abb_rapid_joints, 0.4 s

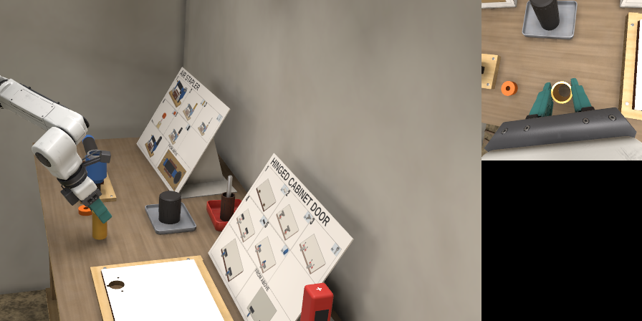R joints -77 65 123 123 -20 -69 106, 694 50 77, 51 7 -85, 14 -99 0, 36. Torso joints 559. Base. Camera 243 -1468 909, 44 81 -39, 89 -45 7
MoveAbsJ [-77.3,64.8,123.1,123.5,-19.8,-68.6,105.8], vmax, fine, tool0;
g_MoveTo 36.4;
Set_torso [559.1];
Set_base [0.0,0.0,0.0];

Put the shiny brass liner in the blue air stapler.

MoveAbsJ [-78.5,71.9,113.9,130.7,-31.4,-74.4,106.9], vmax, fine, tool0;
g_MoveTo 0.0;
Set_base [0.0,-0.1,0.0];
